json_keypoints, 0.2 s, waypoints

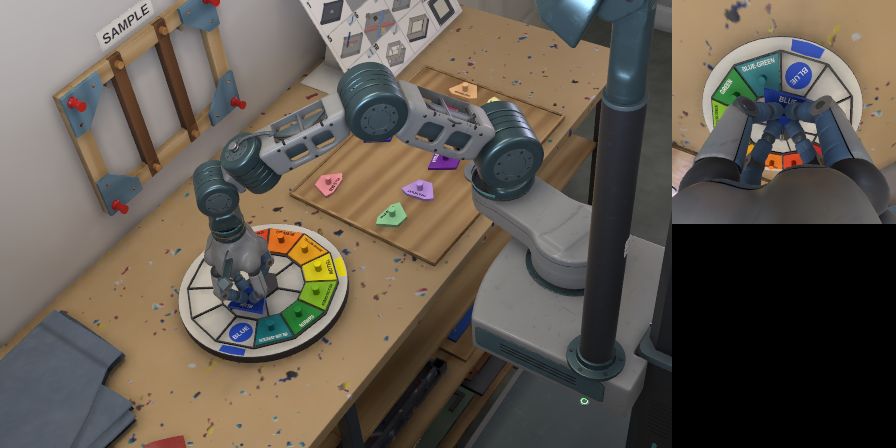R 537 318 91, -1 -1 -100, 98 -22 0, 9, tips 0 -14 157, 14 0 156, 0 14 156, -15 0 156. Base. Camera -376 1017 1388, 48 -50 -72, -80 -58 -13
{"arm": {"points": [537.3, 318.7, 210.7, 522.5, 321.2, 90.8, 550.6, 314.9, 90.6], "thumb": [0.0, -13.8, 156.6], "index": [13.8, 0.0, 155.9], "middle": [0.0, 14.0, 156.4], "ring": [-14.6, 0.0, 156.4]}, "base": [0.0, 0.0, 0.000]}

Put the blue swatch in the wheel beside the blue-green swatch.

{"arm": {"points": [536.4, 354.7, 199.5, 526.4, 356.8, 79.6, 546.0, 352.5, 79.5], "thumb": [0.0, -7.0, 153.3], "index": [4.9, 0.0, 151.0], "middle": [0.0, 3.2, 151.2], "ring": [-5.3, 0.0, 151.8]}, "base": [0.1, 0.0, 0.000]}
